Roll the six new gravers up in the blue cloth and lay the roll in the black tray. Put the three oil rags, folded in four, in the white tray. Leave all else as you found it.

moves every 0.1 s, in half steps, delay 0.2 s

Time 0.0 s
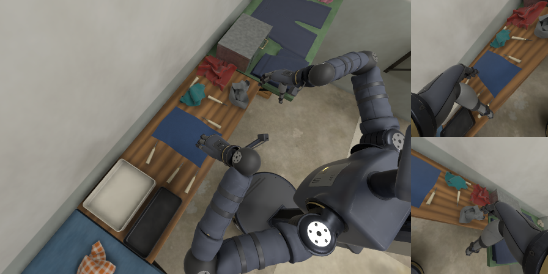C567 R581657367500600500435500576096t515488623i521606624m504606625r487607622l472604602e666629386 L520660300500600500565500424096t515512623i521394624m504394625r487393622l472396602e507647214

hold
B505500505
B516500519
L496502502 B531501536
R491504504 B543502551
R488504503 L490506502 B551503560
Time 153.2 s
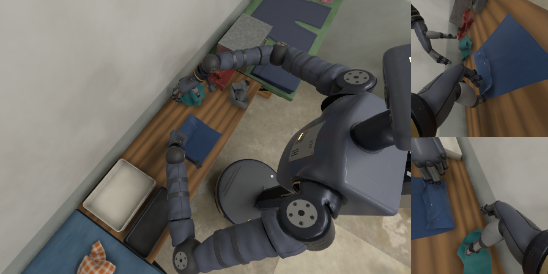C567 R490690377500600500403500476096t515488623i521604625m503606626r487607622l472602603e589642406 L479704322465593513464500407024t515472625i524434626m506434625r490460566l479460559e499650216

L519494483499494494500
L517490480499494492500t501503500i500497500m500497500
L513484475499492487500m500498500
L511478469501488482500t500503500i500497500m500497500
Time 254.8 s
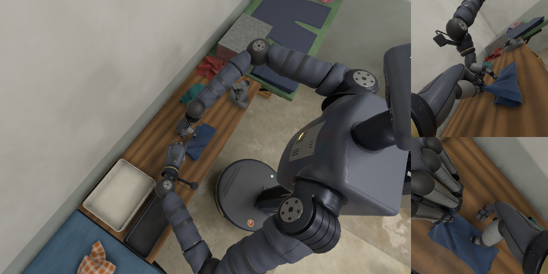C567 R494707333535591477414541530043t515517625i523575626m506575625r490540566l479539560e557621384 L488696314511583555484556419000t515453624i526448626m504454625r487453622l472451610e517663202

Rt500498500i500503500m500503500r500500501l500500501
R500502496503502501500m500502501
R501504491504504500500i500501500
R502504490504504500500t500498500i500502500m500501500
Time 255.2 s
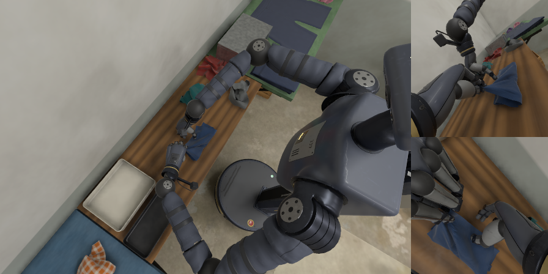C567 R493707333535591477414540530042t515518625i523575625m506576625r490540566l479539559e556621383 L488696314511583555484556419000t515453624i526448626m504454625r487453622l472451610e517663202

R502504490505504502500e494492492
R504504489505504502500t500499500e490492487
R504504489503504501500
R505502491503504501500
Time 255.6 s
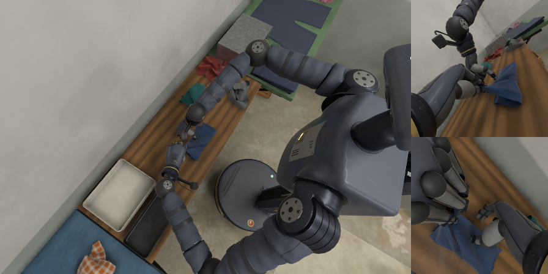C567 R494708331533592480414538535046t515516624i523577625m506577625r490540566l479539560e555620381 L488696314511583555484556419000t515453624i526448626m504454625r487453622l472451610e517663202

R508502494
R508500494
R508500494
R510500493
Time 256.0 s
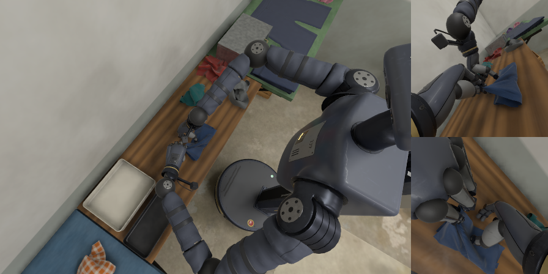C567 R495709329532593480415537537046t515517624i523577625m506577625r490540566l479539560e554620380 L488696314511583555484556419000t515453624i526448626m504454625r487453622l472451610e517663202

R511500495
R511498495
R508498494
R508500494
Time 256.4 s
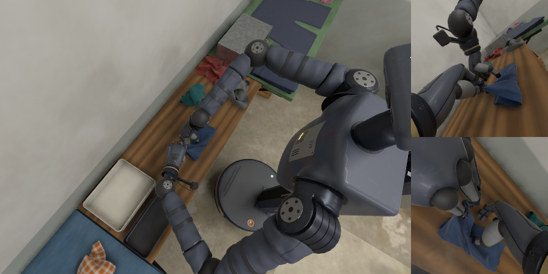C567 R497709328532593480415537537046t515517624i523577625m506577625r490540566l479539560e555619381 L488696314511583555484556419000t515453624i526448626m504454625r487453622l472451610e517663202

R510500493i500499500
R509498496
R506494498500498500500t500501500
R506492498
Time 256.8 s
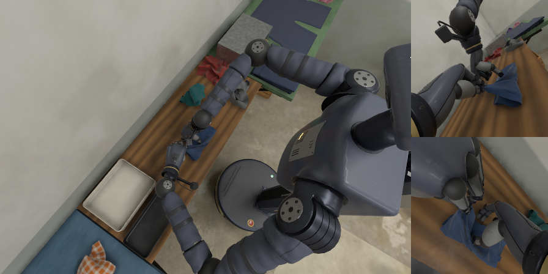C567 R500708327532593480415537537045t515517624i523577625m506577625r490540566l479539560e555619381 L488696314511583555484556419000t515453624i526448626m504454625r487453622l472451610e517663202

R504490500
R503490501500498500500t500501500i500499500m500499500
R504490500t500504500m500498500r500500499
R507490501500498500500t500501500m500499500r499500500
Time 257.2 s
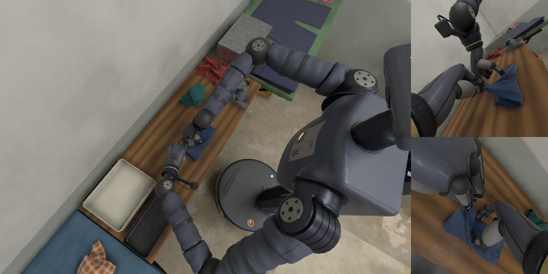C567 R500707327532593481414537536045t515517624i523577625m506577625r490540566l479539560e555618382 L488696314511583555484556419000t515453624i526448626m504454625r487453622l472451610e517663202

R508490503500498500500t500504500i500498500m500498500r500500499
R508492503499496498500t500499500i500501500m500501500r500500501
R510494502t500505499i500498500m500498500r500500499l500500499e502488504
R510494502498496501500t499500500i500500501m500500501r500500501l501500500
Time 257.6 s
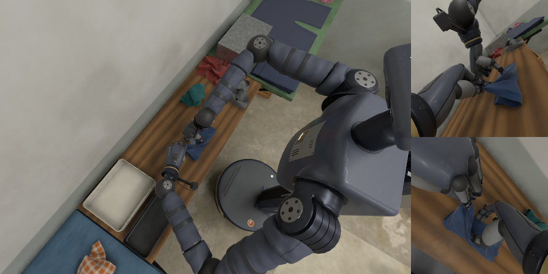C567 R502705327533593481414537534040t515521624i523575625m506575625r490540566l479539560e556616384 L488696314511583555484556419000t515453624i526448626m504454625r487453622l472451610e517663202

R508494503t500501500i500499500m500499500r500501500
R507494506498496501500t500506499i500497499m500497499r500500499l500500499
R506496508498494501500t500501500i500497500m500498500r500499500l500500501
R507496510498494501500t500501500m500499500r500499500l500501500
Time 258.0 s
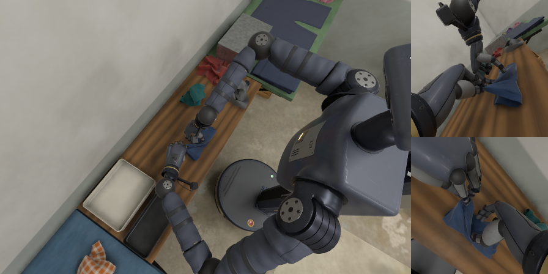C567 R504703328533592481413538531038t515522624i523574625m506574625r490540566l479539559e557614386 L488696314511583555484556419000t515453624i526448626m504454625r487453622l472451610e517663202

R507498510498496501500t500497501i500501501r500500501l500500501
R504498509498496501500i500499500m500499500
R504498509498494501500m500500501
R504498509498494501500t500505499i500496499m500498499r500501499l500500499
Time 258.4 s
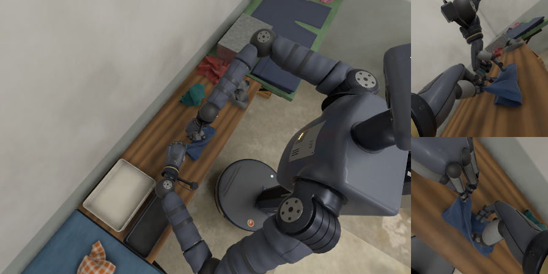C567 R505703330533592481411537527035t515523624i523573626m506573625r490540566l479539560e559614388 L488696314511583555484556419000t515453624i526448626m504454625r487453622l472451610e517663202

R505498511500496500500t500501500i500499500m500498500r500501500l501500500
R505498511500496500500
R507500510498496501500t500499500i500499500
R507500510498496501500t500503500m500499500
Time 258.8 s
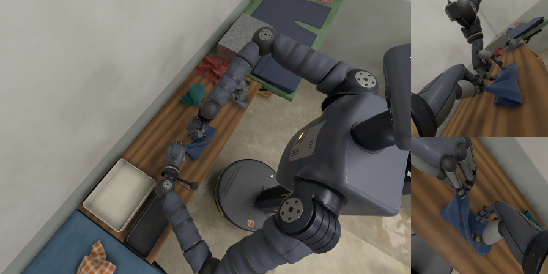C567 R506702332534592482410537524031t515525624i523570625m506571625r490541566l479539560e561614390 L488696314511583555484556419000t515453624i526448626m504454625r487453622l472451610e517663202

R505500511499494498500t500501500i500499500r500499500
R504498509
R504498509498496501500t500499500
R504498509498496501500i500499500m500499500
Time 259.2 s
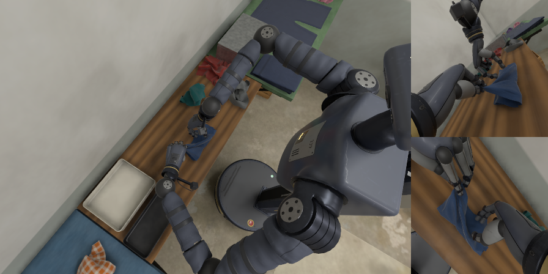C567 R507702334535592482410538520029t515526624i523569625m506570625r490540566l479539560e563614392 L488696314511583555484556419000t515453624i526448626m504454625r487453622l472451610e517663202

R505500511500496500500
R505498511m500499500
R503498512500496500500
R502500510500496500500t500501500i500499500m500498500
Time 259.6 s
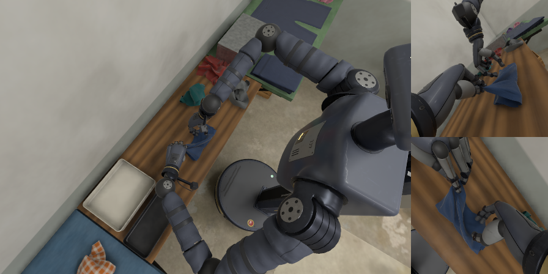C567 R508702337535592483409538517029t515525624i523569625m506569625r490540566l479539560e565613395 L488696314511583555484556419000t515453624i526448626m504454625r487453622l472451610e517663202

R504500509500498500500t500504499i500498499r500500499l500500499
R505500511500496500500t500501500i500499500m500499500r500501500l499500500
R503498512t500503500i500498500m500499500l500500499
R504498509500498500500t500506499i500497500m500497499r500501498l500500498
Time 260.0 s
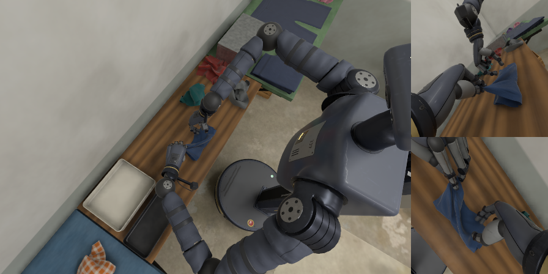C567 R509702339535592484409538515026t515527624i523567625m506567625r490540566l479539559e566613396 L488696314511583555484556419000t515453624i526448626m504454625r487453622l472451610e517663202

R504498509500496500500t500501500i501500500m500499500r500499500l501500500
R503500512i500501500r500499500l500500501
R503500512500498500500t500497501
hold
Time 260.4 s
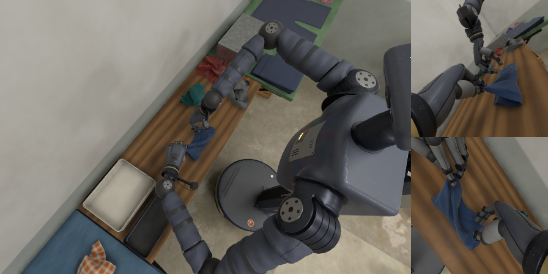C567 R509701341535592484408537512021t515530624i524566625m506566625r490540565l479539559e568613398 L488696314511583555484556419000t515453624i526448626m504454625r487453622l472451610e517663202

hold
hold
hold
hold
hold
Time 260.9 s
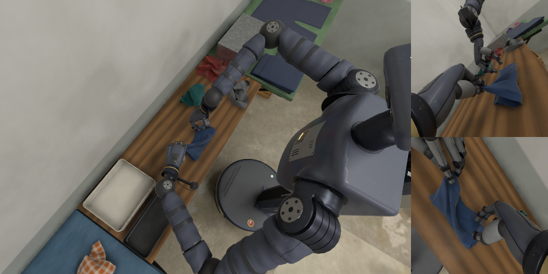C567 R509702343536592485408537512024t515527624i523567625m506566625r490540566l478539560e568613398 L488696314511583555484556419000t515453624i526448626m504454625r487453622l472451610e517663202

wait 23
R505496507502496506500t500499500m500501500e504488505 L498502501
R507490512503492512500i500501500m500502500 L498506501500502500500
R509486516504488515500 L498508501
R512486519505486517500t500498500i500501500 L498508501502502499500
R515484520504484520500 L497510499
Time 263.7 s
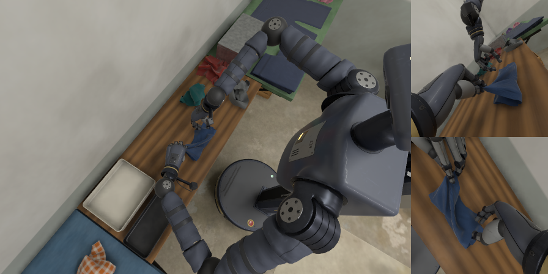C567 R511700345529595489405530507026t515527624i523567625m506568625r490540566l478539560e571610401 L487698314512583555484556419000t515453624i526448626m504454625r487453622l472451610e517664203

R516484522503484523500t500498500i500501500m500501500 L496512500502502499500
R517486523502484525500 L496512502
R517490523501482523500t500499500i500502500m500502500 L496512502503502501500
R518496521502482521500i500501500m500501500 L498512501
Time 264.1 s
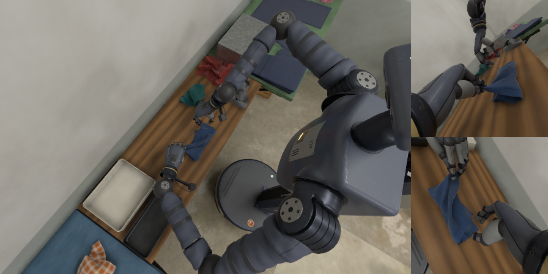C567 R514696351511599494401511494029t515525624i523569625m506569625r490540566l478539560e580610408 L487700314513582556482558420000t515453624i526448626m504454625r487453622l472451610e517666205

R517498519502484519500t500499500i500501500m500501500 L498510501502502499500
R517500519500484520500 L498510501
R518502521500484520500t500499500i500501500m500501500 L499510503502500499500
R519502524499484518500 L500508504
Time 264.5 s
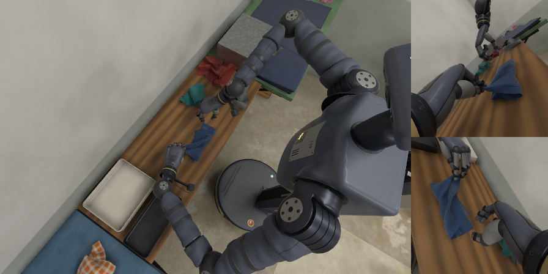C567 R516696354498600496402497483031t515524624i523570625m506570625r490540566l478539560e591613414 L486702315514581557482559421000t515453624i526448626m504454625r487453622l472451610e518668206

R519504524497484519500t500499500i500501500m500501500 L501508506502500499500
R517504523497484519500 L502510506
R518506521497484519500t500498500i500501500m500501500 L503510507502500499500
R515506520495484519500 L504506509
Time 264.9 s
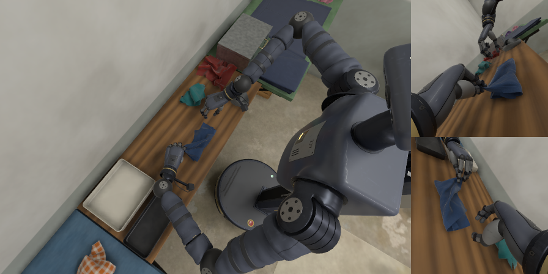C567 R520697360484599493406483471033t515523624i524571625m506571625r490540566l478539560e604617418 L486704316514580558482560422000t515453624i526448626m504454625r487453622l472451610e519669208

R514506518494482518500i500501500m500501500 L506506508502500499500
R513506514494482518500 L506504508
R509508511492484517500 L505504507
R504512509492484517500 L506502508
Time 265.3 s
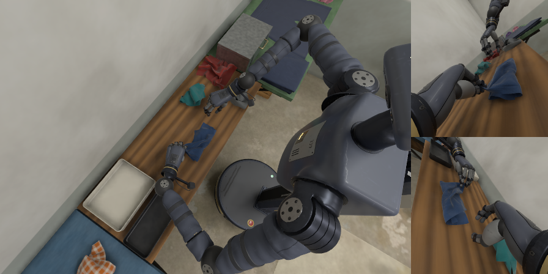C567 R522698363472595487414469459035t514522624i524572625m506572625r490540566l478539560e614622420 L487706318514579559482561423000t515453624i526448626m504454625r487453622l472451610e520671210

R499516509490482517500 L507502510
R494526511488480518500 L507502510
R489534511488480518500 L508500509
R489532509489484515500 L508500508
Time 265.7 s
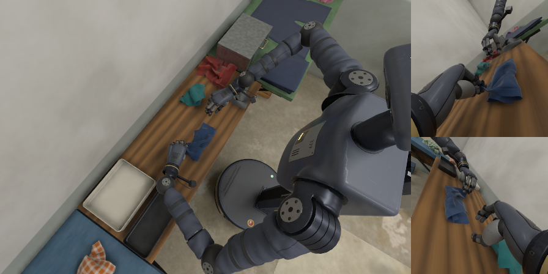C567 R522701365462589475425455451035t514522624i524572625m506572625r490540566l478539560e618629419 L489706320514579559482561423000t515453624i526448626m504454625r487453622l472451610e520671211

R492524508492488512500 L504500505
R495512504496494506500
R498504501
hold
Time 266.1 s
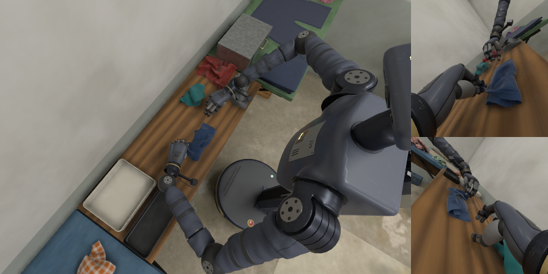C567 R520707366458584466435446447035t514522624i524572625m506572625r490540566l478539560e617636417 L490706321514579559482561423000t515453624i526448626m504454625r487453622l472451610e520672211

hold
hold
hold
hold
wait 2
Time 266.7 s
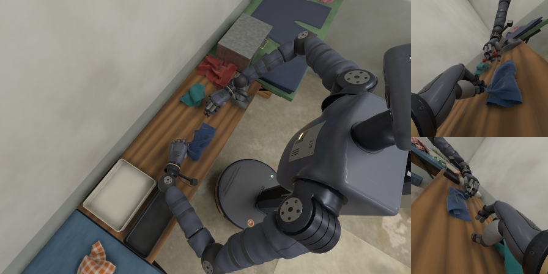C567 R520707366458584466434446448035t514522624i524572625m506572625r490540566l478539560e617636417 L490706321514579559482561423000t515453624i526448626m504454625r487453622l472451610e520672211

hold
hold
hold
hold
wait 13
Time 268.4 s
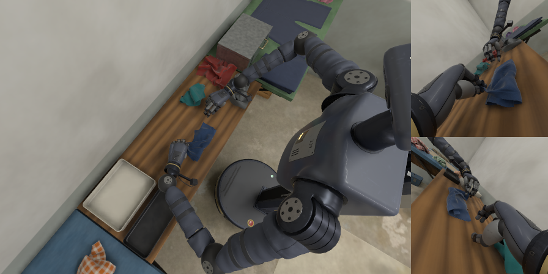C567 R520707366458584466434446448035t514522624i524572625m506572625r490540566l478539560e617636417 L490706321514579559482561423000t515453624i526448626m504454625r487453622l472451610e520672211

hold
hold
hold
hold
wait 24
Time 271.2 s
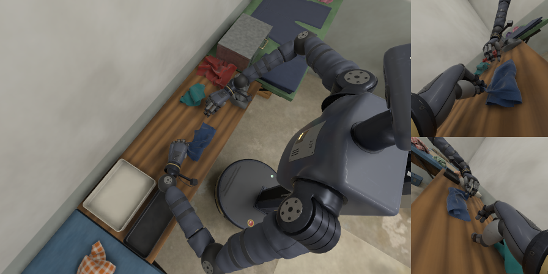C567 R520707366458584466434446448035t514522624i524572625m506572625r490540566l478539560e617636417 L490706321514579559482561423000t515453624i526448626m504454625r487453622l472451610e520672211

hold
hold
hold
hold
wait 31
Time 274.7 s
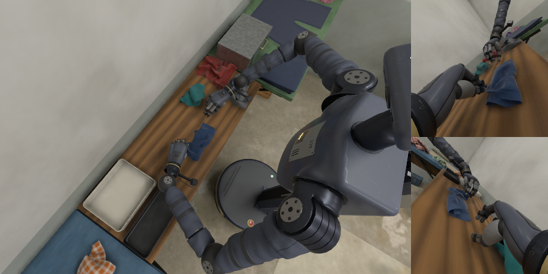C567 R520707366458584466434446448035t514522624i524572625m506572625r490540566l478539560e617636417 L490706321514579559482561423000t515453624i526448626m504454625r487453622l472451610e520672211

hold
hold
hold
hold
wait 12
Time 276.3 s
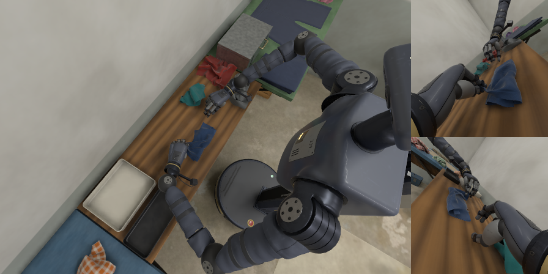C567 R520707366458584466434446448035t514522624i524572625m506572625r490540566l478539560e617636417 L490706321514579559482561423000t515453624i526448626m504454625r487453622l472451610e520672211

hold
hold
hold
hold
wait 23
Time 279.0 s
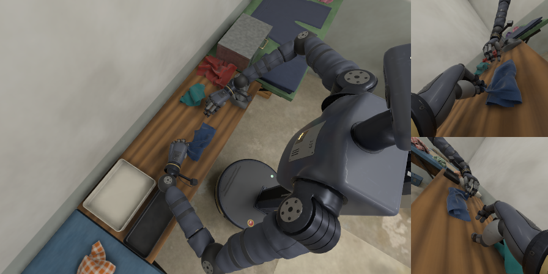C567 R520707366458584466434446448035t514522624i524572625m506572625r490540566l478539560e617636417 L490706321514579559482561423000t515453624i526448626m504454625r487453622l472451610e520672211

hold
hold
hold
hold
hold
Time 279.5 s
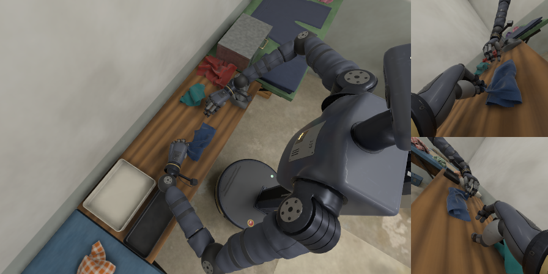C567 R520707366458584466434446448035t514522624i524572625m506572625r490540566l478539560e617636417 L490706321514579559482561423000t515453624i526448626m504454625r487453622l472451610e520672211

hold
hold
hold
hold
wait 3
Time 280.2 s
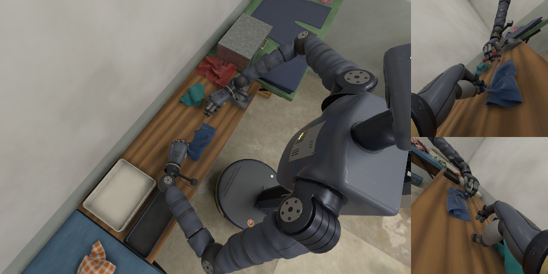C567 R520707366458584466434446448035t514522624i524572625m506572625r490540566l478539560e617636417 L490706321514579559482561423000t515453624i526448626m504454625r487453622l472451610e520672211

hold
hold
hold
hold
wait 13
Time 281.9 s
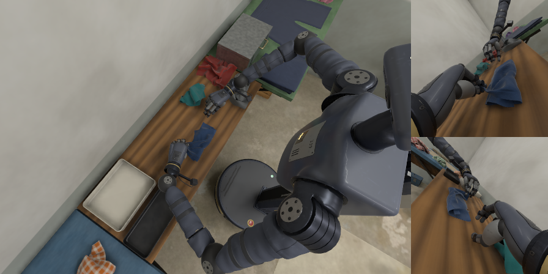C567 R520707366458584466434446448035t514522624i524572625m506572625r490540566l478539560e617636417 L490706321514579559482561423000t515453624i526448626m504454625r487453622l472451610e520672211

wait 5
R498498494
R494498492498498501500
R493498490
R494498492
R494498492501498502500t501503500i500499500m500499500
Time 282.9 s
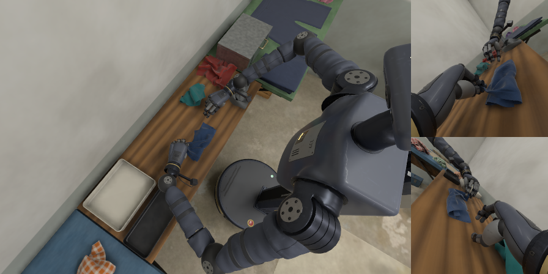C567 R519706365458584465435445447035t514522624i524572625m506572625r490540566l478539560e616636417 L490706321514579559482561423000t515453624i526448626m504454625r487453622l472451610e520672211

R493498490t501507499i500497500m500497499r500501498l501500498
R493498490t500501500i500499500m500499500r500500501l501500500
R494498492498498501500r500500501
R492498492l500500501
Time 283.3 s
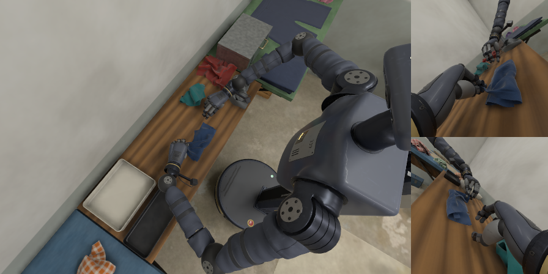C567 R518706363457583465436445447029t515526624i524570625m506570625r490540565l479539559e614637416 L490706321514579559482561423000t515453624i526448626m504454625r487453622l472451610e520672211

R492498492t500498500
R494498492
R493498490498498501500t500501500
R493500490t500501500i500499500m500499500
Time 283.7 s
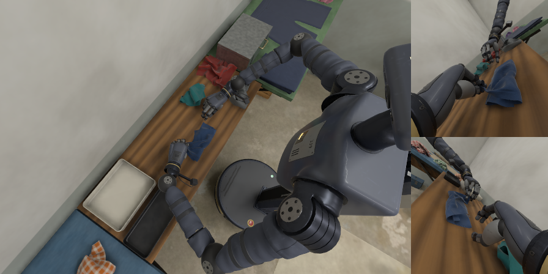C567 R516705361457583464437444446033t515523624i524571625m506571625r490540566l479539560e612637416 L490706321514579559482561423000t515453624i526448626m504454625r487453622l472451610e520672211

R494500492
R494498492501498502500
R494498492
R494498492
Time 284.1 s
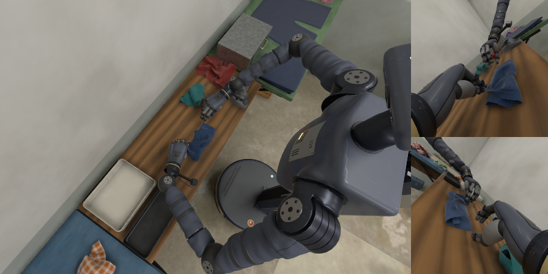C567 R514705359457582463438443446031t515524624i524570625m506570625r490540566l479539560e611638415 L490706321514579559482561423000t515453624i526448626m504454625r487453622l472451610e520672211

R493498490498498501500
R493498490
R494500492
R494500492
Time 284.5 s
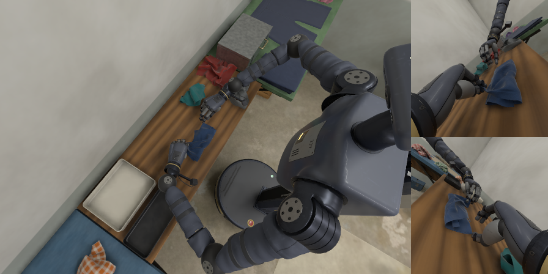C567 R513705357457582462439443445031t515524624i524570625m506570625r490540566l479539560e609638415 L490706321514579559482561423000t515453624i526448626m504454625r487453622l472451610e520672211

R494500492499498503500
R494500492
R494498492
R494498492498498501500t500501500
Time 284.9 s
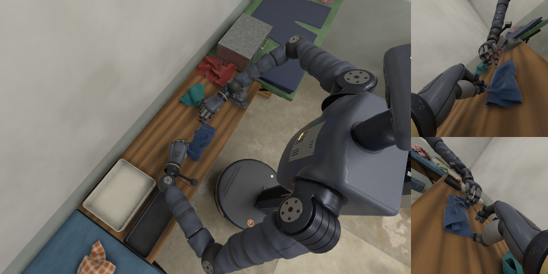C567 R512705355457581461440442445031t515524624i524570625m506570625r490540566l479539560e608640414 L490706321514579559482561423000t515453624i526448626m504454625r487453622l472451610e520672211

R494500492t500505499i500498499m500498499r500500499l500500499
R494504492t500501500i500501500m500499500r499500500l501500500
R493504490499498503500t500499500i500500501l500500501
R494504492i500500501l500500501
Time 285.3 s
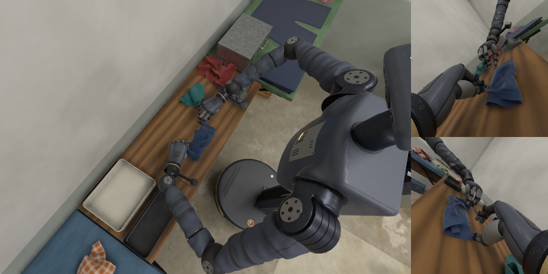C567 R510705353457581459441441445028t515526624i524569625m506569625r490540566l479539559e606640413 L490706321514579559482561423000t515453624i526448626m504454625r487453622l472451610e520672211

R495506493498498501500i500499500
R495508493498498501500r501500500
R497508493t500501500
R497506493501498502500
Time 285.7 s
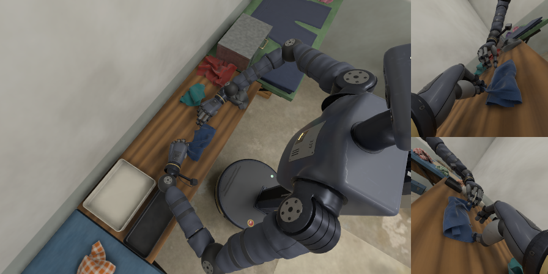C567 R509706351457580458442440445030t515524624i524569625m506569625r490540566l479539560e604642412 L490706321514579559482561423000t515453624i526448626m504454625r487453622l472451610e520672211

R495508493
R495506493498498501500
R494504492
R494502492
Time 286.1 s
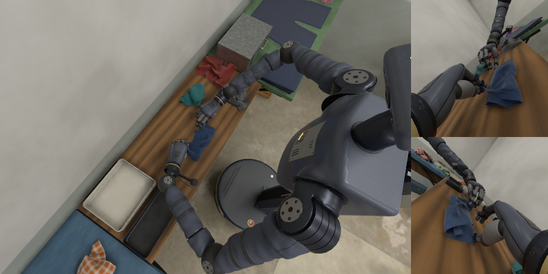C567 R508708349456579457444439444029t515525624i524569625m506569625r490540566l479539560e603644411 L490706321514579559482561423000t515453624i526448626m504454625r487453622l472451610e520672211

R494502492
R494500492
R493500490
R493500490498500501500
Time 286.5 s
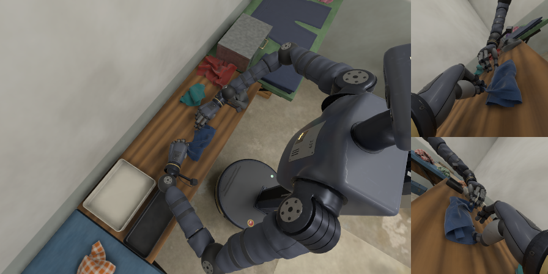C567 R507708347457579457444439444029t515525624i524569625m506569625r490540566l479539560e601645410 L490706321514579559482561423000t515453624i526448626m504454625r487453622l472451610e520672211

R494500492
R494498492
R495498489
R495500489
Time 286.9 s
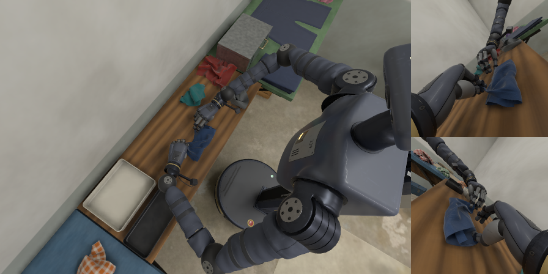C567 R505708345456579456444438445029t515525624i524569625m506569625r490540566l479539560e600646409 L490706321514579559482561423000t515453624i526448626m504454625r487453622l472451610e520672211

R493502490501500502500
R494500492
R496500491
R493500490
